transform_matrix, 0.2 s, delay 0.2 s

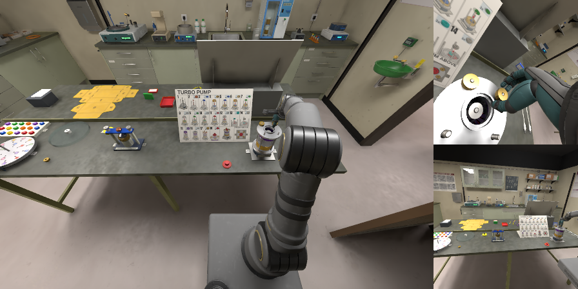R 572 -135 199, 3 -2 -100, 94 -34 3, 34, tips 15 16 105, 20 62 106, 5 62 105. Base. Head 0 50. Camera 17 159 687, 64 0 -77, 0 -100 0
matrix: 0.343 0.939 0.030 0.572 0.939 -0.342 -0.017 -0.135 -0.006 0.034 -0.999 0.199; gripper: 0.034; thumb: 0.015 0.016 0.105; index: 0.020 0.062 0.106; middle: 0.005 0.062 0.105
base: 0.000 0.000 0.000
head: 0.001 0.872

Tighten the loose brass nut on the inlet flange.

matrix: -0.566 0.824 0.037 0.574 0.825 0.565 0.023 -0.137 -0.002 0.043 -0.999 0.202; gripper: 0.033; thumb: 0.013 0.016 0.105
